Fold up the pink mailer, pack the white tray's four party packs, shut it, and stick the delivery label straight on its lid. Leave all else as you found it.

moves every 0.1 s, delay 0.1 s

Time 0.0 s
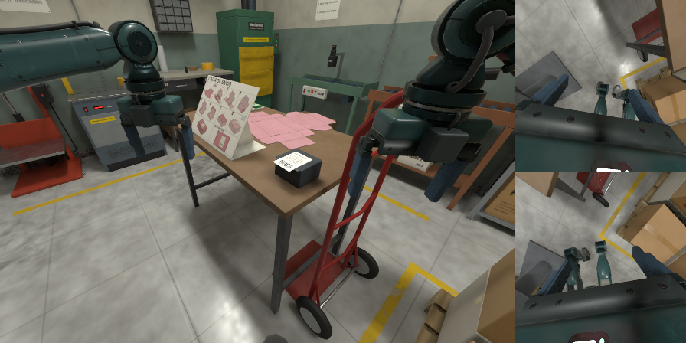C533 R555550311500600500600500492110e616508271 L448553350500600500600500493110e399510293 E505534

hold
R500497500 L500497500
R500490500e500491500 L500490500e500491500
R500482500e500482500 L500481500e500482500
R500476500e500477500 L500476500e500477500
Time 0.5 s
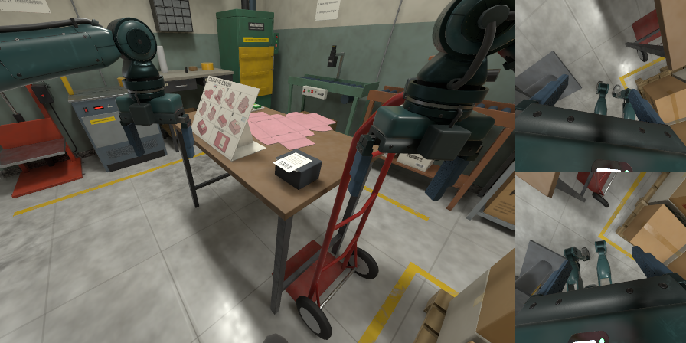C533 R555549311500600500600500492110e616508271 L448552350500600500600500493110e399510293 E505534

R500476500e500477500 L500476500e501477500
R500477500e500478500 L500478500e500478500
R500484500e501480500 L500484500e499480500
R500493500 L500493500
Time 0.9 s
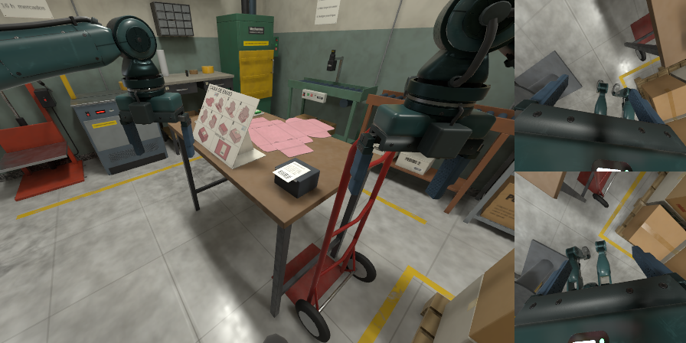C533 R555550311500600500600500492110e616508271 L448553350500600500600500493110e399510294 E505534

R500499500
hold
hold
hold
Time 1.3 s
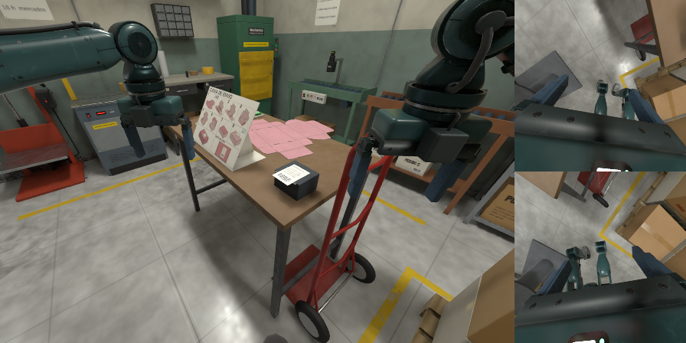C533 R555550311500600500600500492110e616508271 L448553350500600500600500493110e399510293 E505534

hold
hold
L501500501501500499500
L502500503502500499500
L502501504502500498500
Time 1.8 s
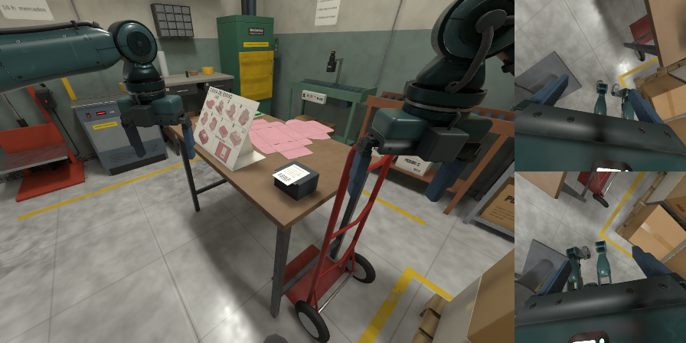C533 R555550311500600500600500492110e616508271 L449553350501600502600499493110e399510293 E505534

L503502505503500497500
L503502507504500497500e498499498
L504502509505500496500e498497497
L506501510506501495500e498498497
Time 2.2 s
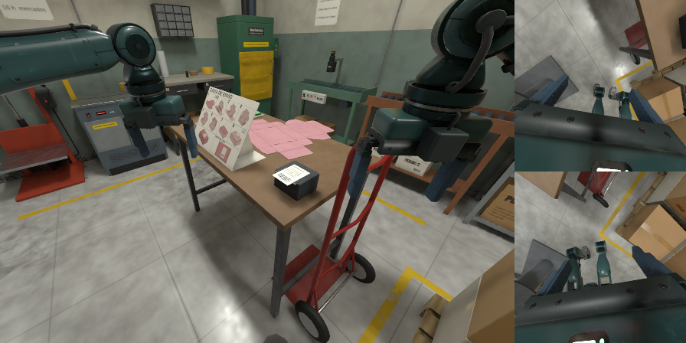C533 R555550311500600500600500492110e616508271 L450554353506600507600495493110e398510293 E505534

L506502511507501495500e496501497
L507502512508500494500e496501497
L508501514508500493500e496501497
L508500515509501493500e495501496
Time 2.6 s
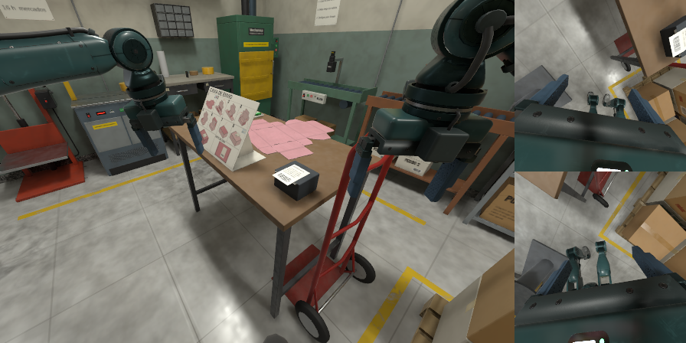C533 R555550311500600500600500492110e616508271 L453555358514597518599487491110e397510292 E505534

L508499516510501492500e495501496
L509497516511501492500e494501495
L509496517512501491500e494501495
L510494518513501491500e494501495
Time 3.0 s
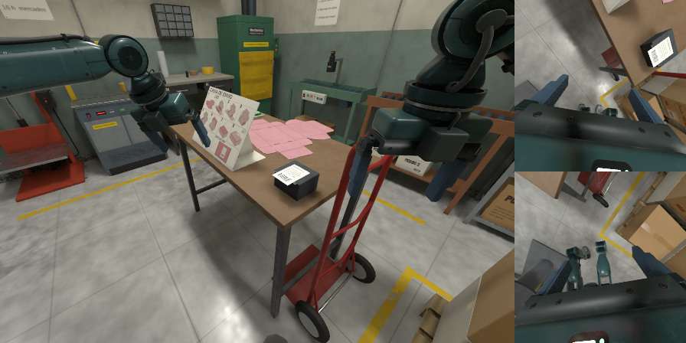C533 R555550311500600500600500492110e616508271 L456554364524592530597479487110e395511290 E505534

L510493518514501490500e493501494
L510491518514501489500e493501494
L509489518515501489500e493502494
L510486517516502489500e493502494
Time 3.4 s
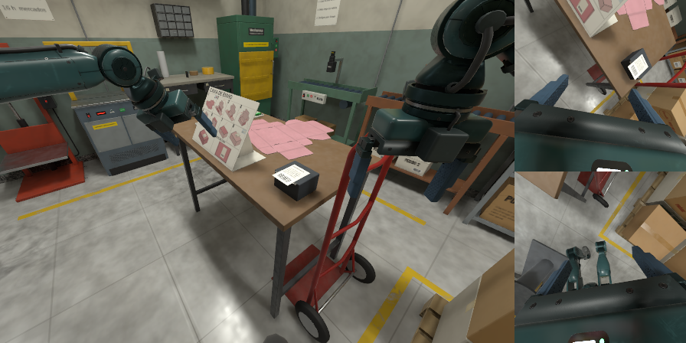C533 R555550311500600500600500492110e616508271 L461550373539578549592467480110e392511287 E505534

L510483516516502488500e493502493
L508480515517502487500e492502492
L507478513518502487500e492503492
L506476510518502487500e492502492
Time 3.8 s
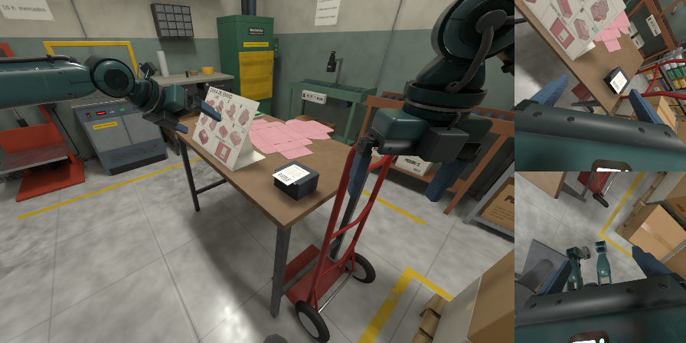C533 R555550311500600500600500492110e616508271 L464542379553555564585458467110e389512284 E505534

L506473508519502487500e492503492
L504470505520502486500e492503492
L501469502520502485500e492504492
L499466499520502485500e492505492
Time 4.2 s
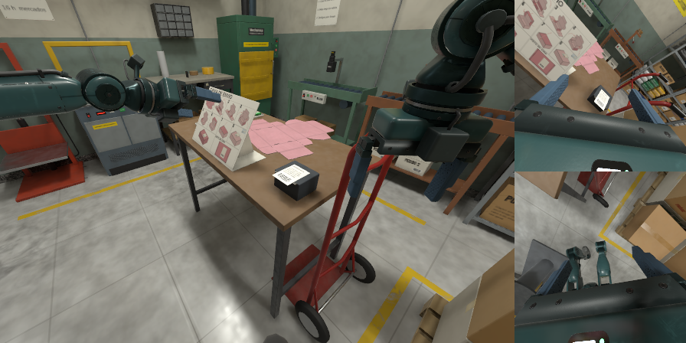C533 R555550311500600500600500492110e616508271 L466530382563524574574453452110e385513281 E505534

L497465495521502485500e492505492
L495463491521502484500e492504491
L491463486522502484500e492505491
L488463482522502483500e492506491
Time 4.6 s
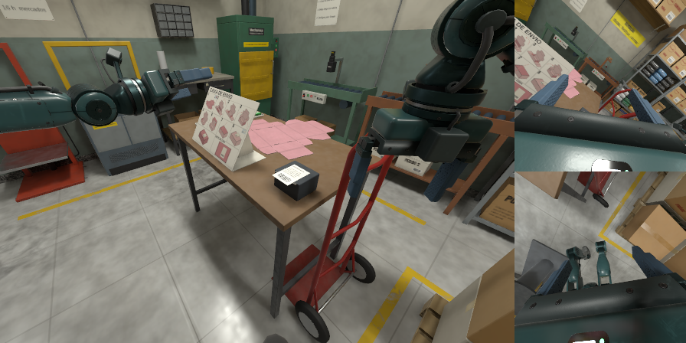C533 R555550311500600500600500492110e616508271 L464515378566486574562455436110e382515277 E505534

L485463478522501483500e492506491
L481464474522501482500e493505491
L477466469523501481500e493505491
L478468463525502483500e494505492
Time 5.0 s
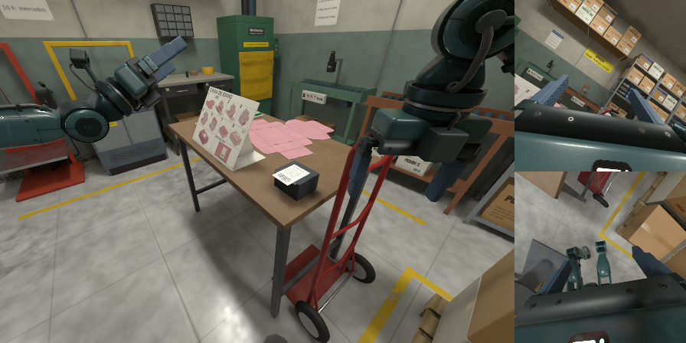C533 R555550311500600500600500492110e616508271 L456500367559448562551464422110e379517273 E505534

L494471457528505494500e498500496
L520481460528507510500e502497502
L539494467526508523500
L544506473524507528500
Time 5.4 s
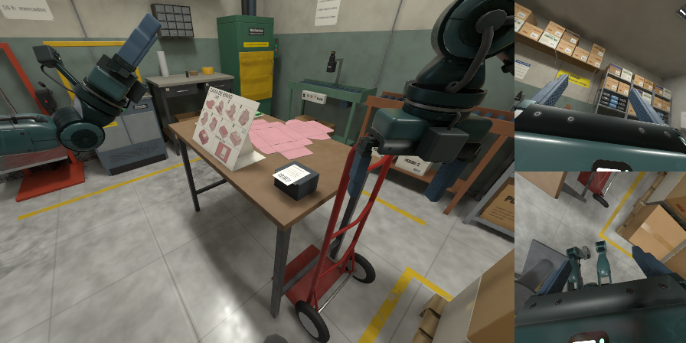C533 R555550311500600500600500492110e616508271 L461492351569435533544501410110e379517273 E505534

L541513476524506529500e509489508
L536519479524505529500e508490507
L530523480527503528500e507492506
L520522476537502524500e504495503
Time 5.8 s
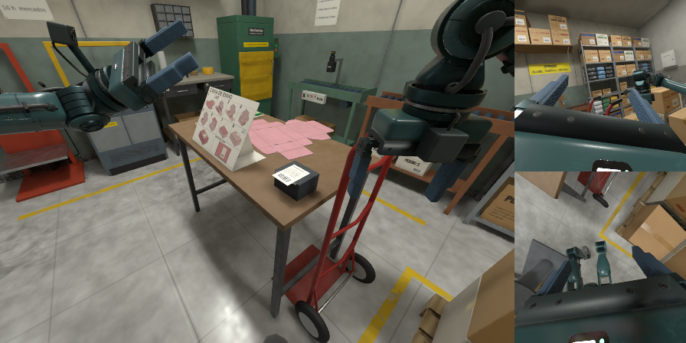C533 R555550311500600500600500492110e616508271 L475498343590458511530542414110e382513275 E505534

L508519470550502518500
L499519467557503512500
L494519468558504508500
L491521472557506506500
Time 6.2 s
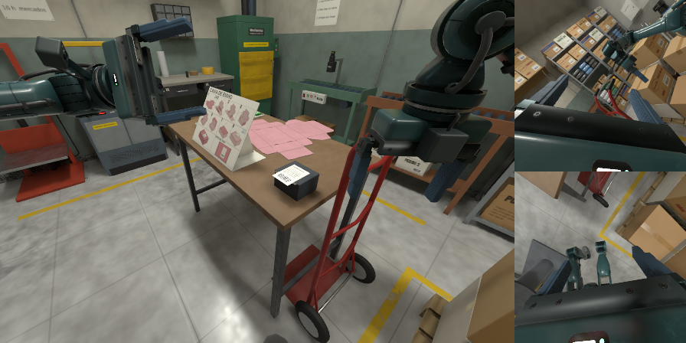C533 R555550311500600500600500492110e616508271 L478507329598485485511596476110e381514275 E505534

L488524475556509505500
L486527479554510505500
L484529483552512504500
L481530486550514504500
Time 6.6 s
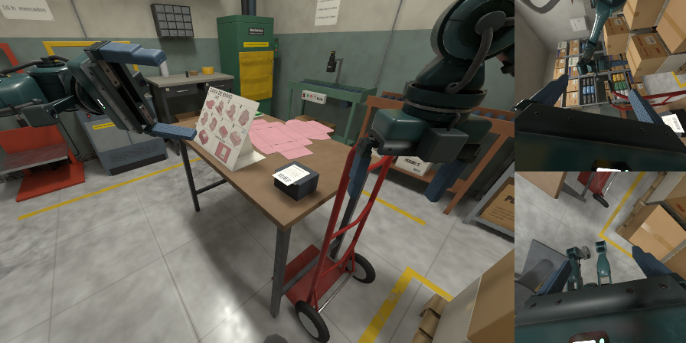C533 R555550311500600500600500492110e616508271 L472518319595511470506585552110e379518273 E505534

L479531490548515504500e496504495
L477531493546516505500
L475529496543517505500
L473529499540518506500
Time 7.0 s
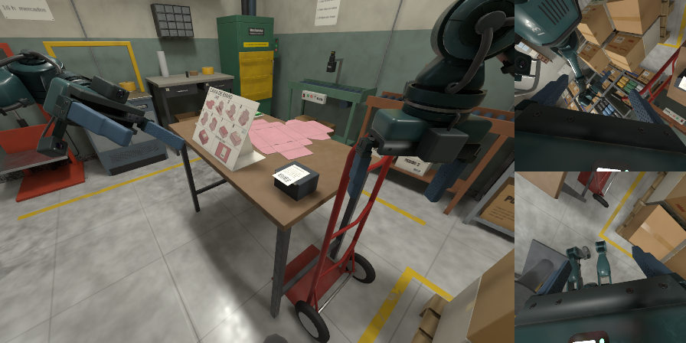C533 R555550311500600500600500492110e616508271 L462531316585540467519536591110e377521271 E505534

L471527502538519507500
L470526504536520508500
L469524505533520508500
L468522506529520509500
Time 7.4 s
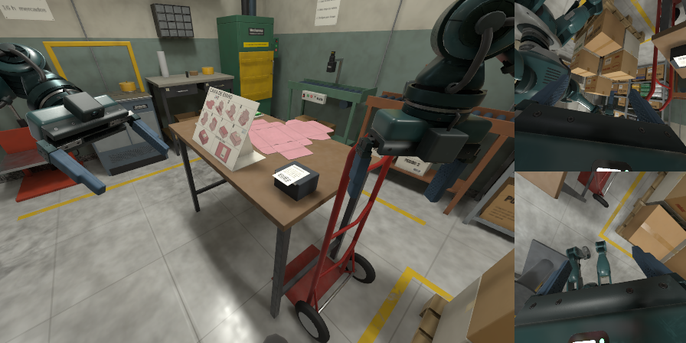C533 R555550311500600500600500492110e616508271 L450542318571565473544490589110e375524268 E505534

L467519507526520510500
L467516508524520510500
L466515508522520510500
L467513507520519511500
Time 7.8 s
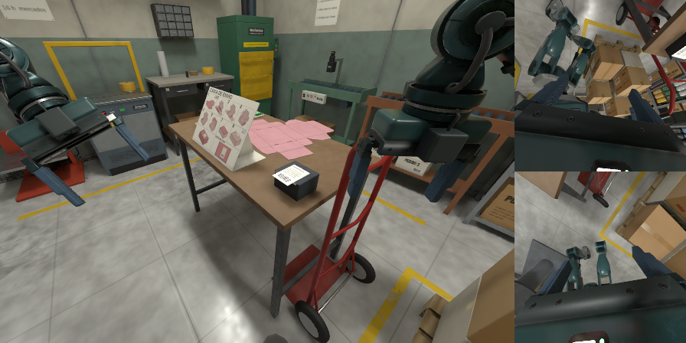C533 R555550311500600500600500492110e616508271 L436550321553582481570470565110e373526266 E505534

L467511507517518511500
L468508506515518511500
L468507506513517511500
L470505505511515511500e498506497
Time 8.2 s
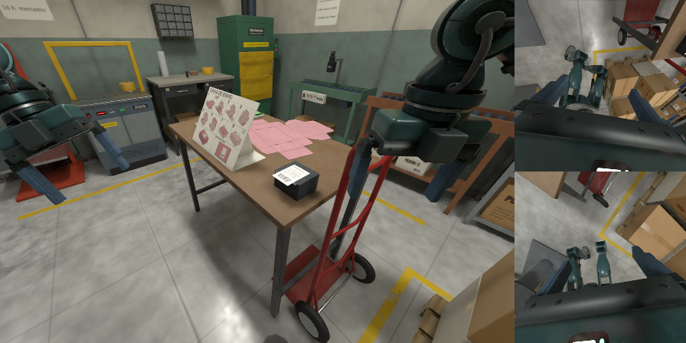C533 R555550311500600500600500492110e616508271 L422554323536593490588470537110e372527264 E505534

L471504504509514511500e498507498
L473503503507513510500
L474502502506512510500
L476501502505511509500
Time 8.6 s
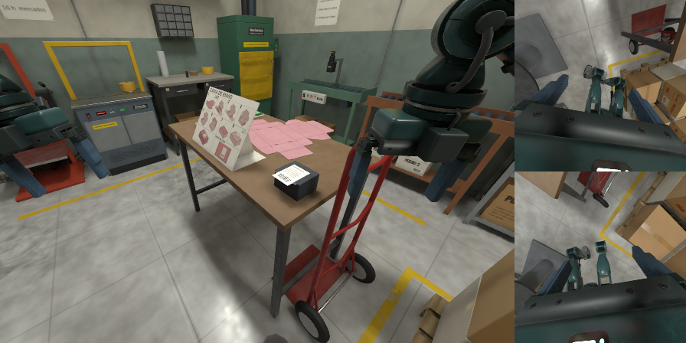C533 R555550311500600500600500492110e616508271 L410555325520598495597481516110e372529263 E505534

L478500501504510508500
L480499501503509508500
L482499500503508507500
L485499500502507506500
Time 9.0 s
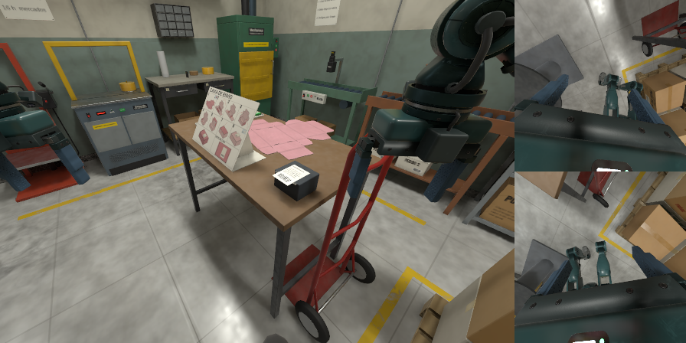C533 R555550311500600500600500492110e616508271 L401555325508600498600492502110e371530261 E505534

L487499500501505505500
L489499500501504505500
L491499500501504504500
L493499499501503503500
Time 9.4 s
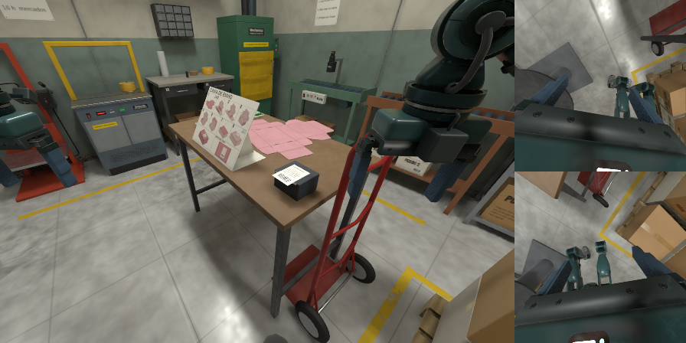C533 R555550311500600500600500492110e616508271 L397554325501600500600499495110e371530261 E505534

L495500500
L498500500500501501500
L499500500
hold
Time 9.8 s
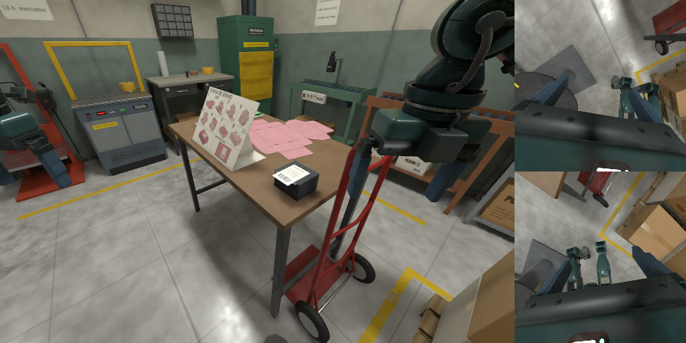C533 R555550311500600500600500492110e616508271 L395554325500600500600500493110e371530261 E505534

hold
R491496503494514501460
R483491507489528502460
R478489509486534501460
R477490509486534502460e477489516
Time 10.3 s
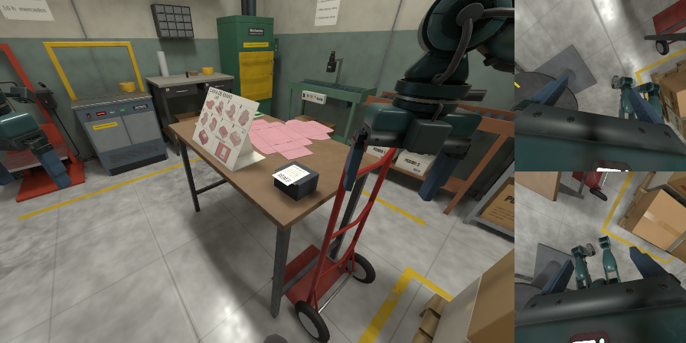C533 R550548313497599490594500467093e610505277 L395554325500600500600500493110e371530260 E505534

R477490509486535502467e479490513
R477489509486535502500e482492511
R477488509486534502500e484494511
R477488510486534502500e486496509
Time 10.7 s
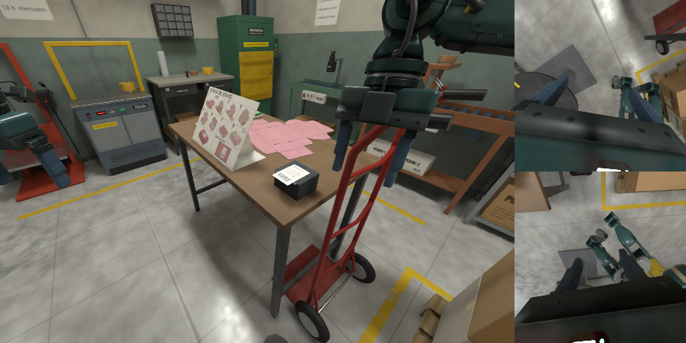C533 R540543317485595473567490426057e601501282 L395554325500600500600500493110e371530261 E505534

R477489511486534502500e487496507
R476489511486534502500
R476488511487534502500
R476488512487535502500
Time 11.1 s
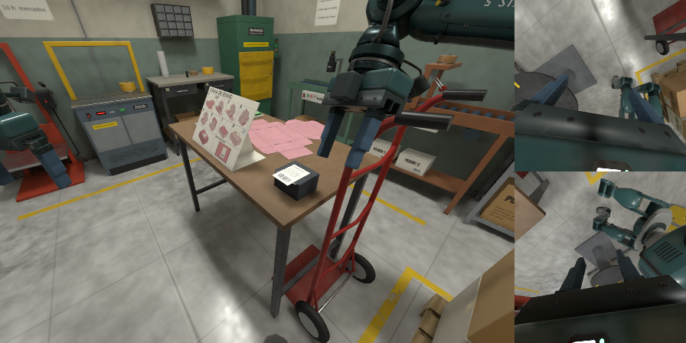C533 R532539321470589466530475408055e597500284 L395554325500600500600500493110e371530260 E505534

R477489512486535502500
R477489512486533502500e494494499
R481491511489527502500
R487493508492520501500
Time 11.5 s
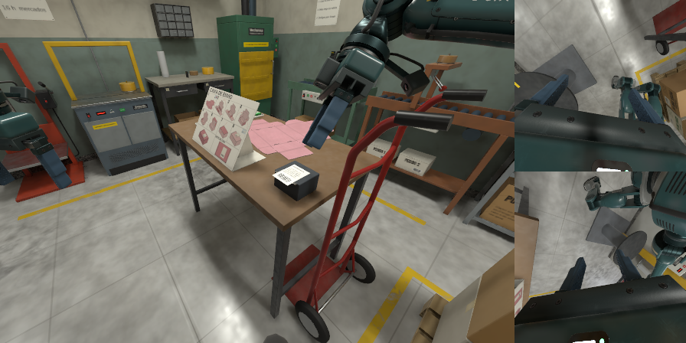C533 R521534326449581469481455413055e594498285 L395554325500600500600500493110e371530261 E505534

R493497504496511501500
hold
hold
R501499500500500500500
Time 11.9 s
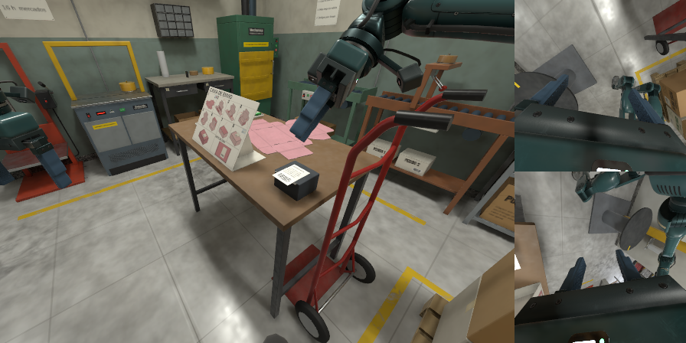C533 R518532328444578473469450419055e594497284 L395554325500600500600500493110e371530261 E505534

hold
R500500500
B501501499
B503503498
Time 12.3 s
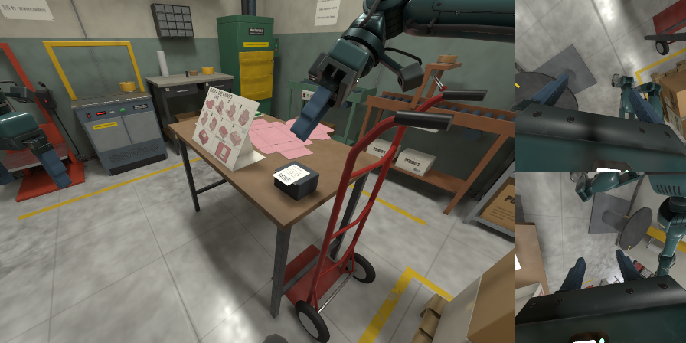C533 R518532328444578473469450419055e594497284 L395554325500600500600500493110e371530261 E505534

B505506497
B508508496
B510511495
B512513494
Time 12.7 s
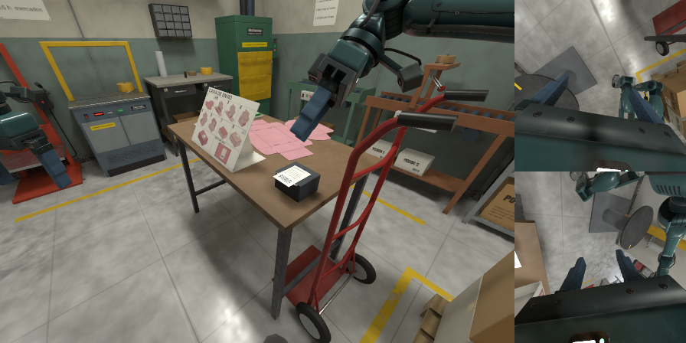C533 R518532328444579473469450419055e594497284 L395554325500600500600500493110e371530260 E505534

B514515492
B516517491
B518519490
B520521489
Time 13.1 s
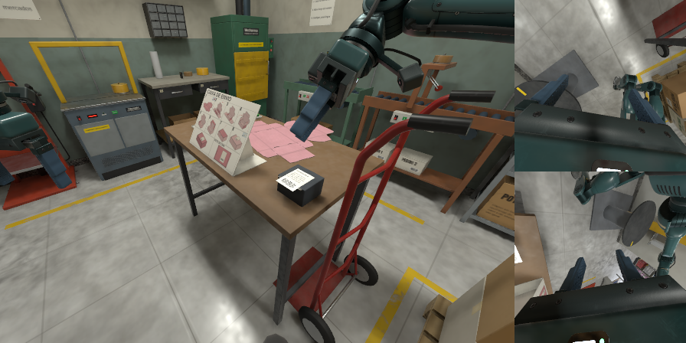C533 R518532328444578473469450419055e594497284 L395554325500600500600500493110e371530259 E505534

B522524488
B524526487
B525527486
B527528485
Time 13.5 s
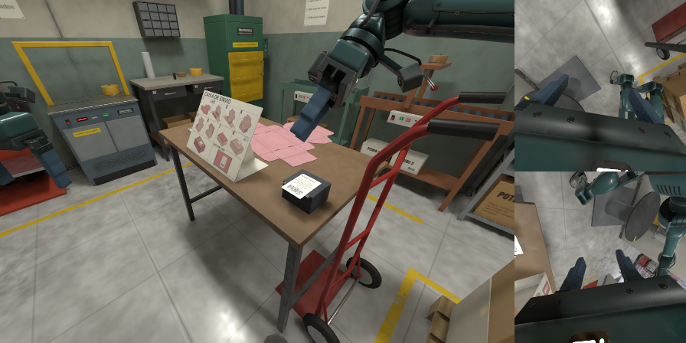C533 R518532328444579473469450419055e594497284 L395554325500600500600500493110e371530261 E505534

B529530484
B530532483
B531534482
B533535482
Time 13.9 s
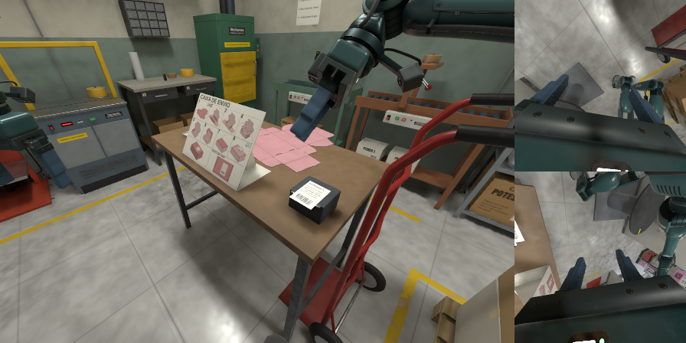C533 R518532328444578473469450419055e594497284 L395554325500600500600500493110e371530261 E505534

B535536481
B535537481
B536538480
B537539480
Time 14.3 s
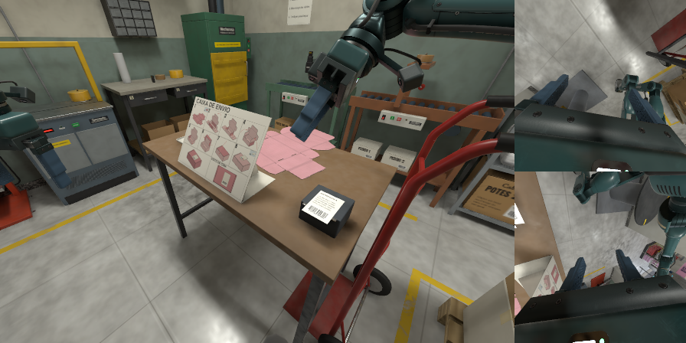C533 R518532328444578473469450419055e594497284 L395554325500600500600500493110e371530261 E505534

B538540479
B538540479
B538540479
B539541479
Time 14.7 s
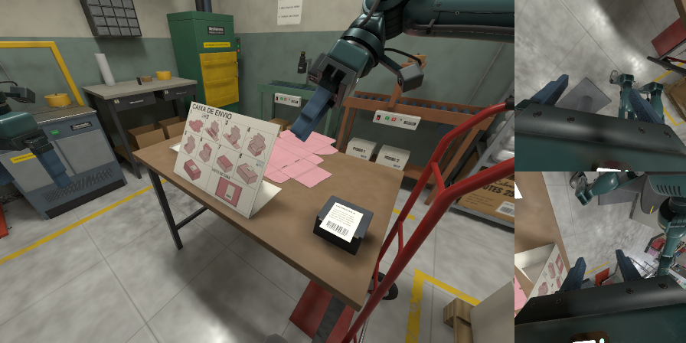C533 R518532328444578473469450419055e594497284 L395554325500600500600500493110e371530261 E505534

B539541478
B539541478
B539541478
B539541479
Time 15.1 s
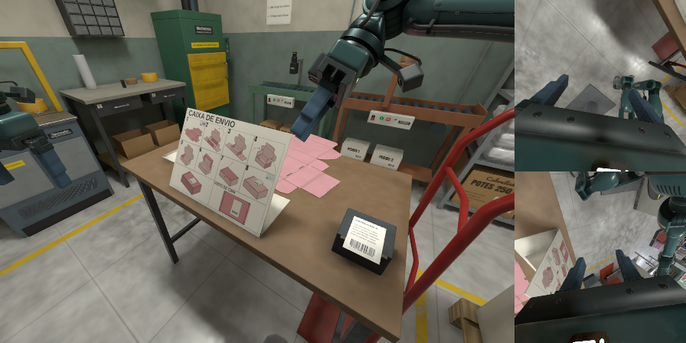C533 R518532328444578473469450419055e594497284 L395554325500600500600500493110e371530261 E505534

B538540479
B538539479
B537539479
B537539480
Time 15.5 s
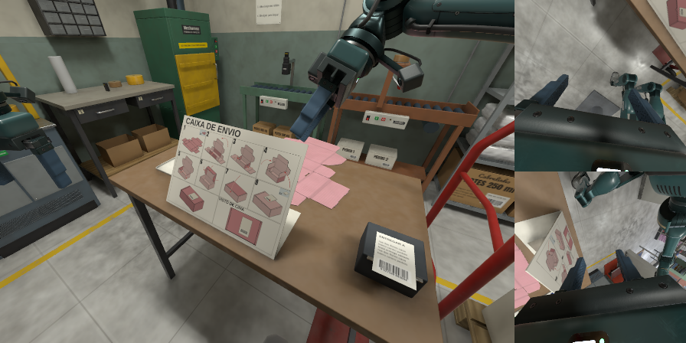C533 R518532328444578473469450419055e594497284 L395554325500600500600500493110e371530261 E505534

B535538481
B534536481
B533535481
B533534482
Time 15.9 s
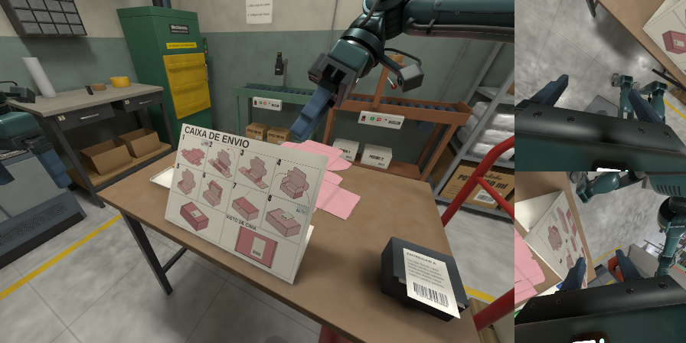C533 R518532328444578473469450419055e594497284 L395554325500600500600500493110e371530261 E505534

B531533483
B529531484
B528529485
B526528486
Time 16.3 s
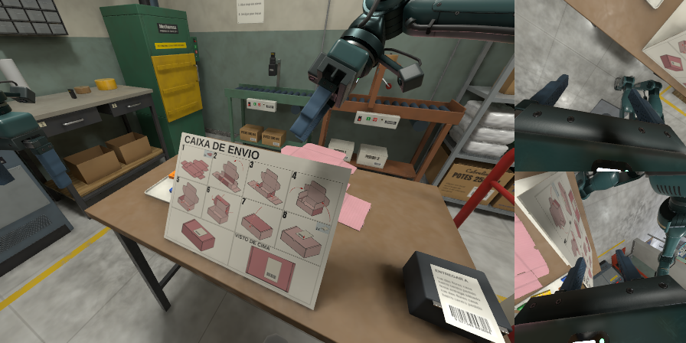C533 R518532328444579473469450419055e594497284 L395554325500600500600500493110e371530261 E505534

B524526486
B523524487
B521522489
B519520490
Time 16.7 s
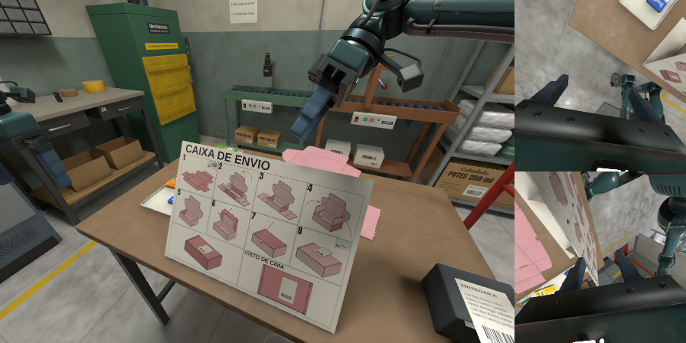C533 R518532328444578473469450419055e594497284 L395554325500600500600500493110e371530261 E505534

B517518491
B515516491
B512514493
B510511494
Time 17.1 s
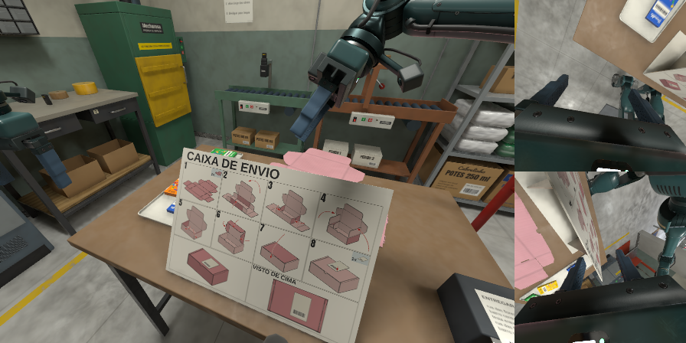C533 R518532328444578472469450419055e594497284 L395554325500600500600500493110e371530260 E505534

B508509496
B506507496
B504504498
hold
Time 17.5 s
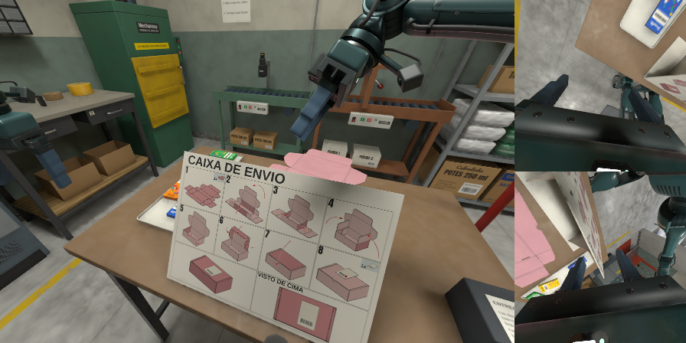C533 R518532328445579473469450419055e594497284 L395554325500600500600500493110e371530260 E505534

hold
hold
hold
hold
hold
